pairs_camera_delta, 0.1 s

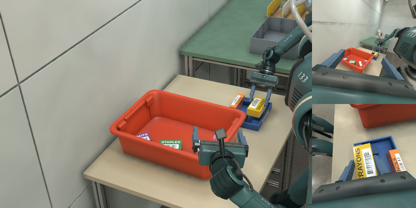R 440 -10 2009, -29 95 -9, -88 -23 41, 57. L 166 79 1255, 2 -48 87, 100 9 3, 110. Base. Camera 1193, -7 -84 -54

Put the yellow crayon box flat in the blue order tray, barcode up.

R: position x=+1 y=+6 z=+3 grip=-13 | L: position x=+0 y=+0 z=+0 | base forward=+0 left=+0 turn_left=+0.0
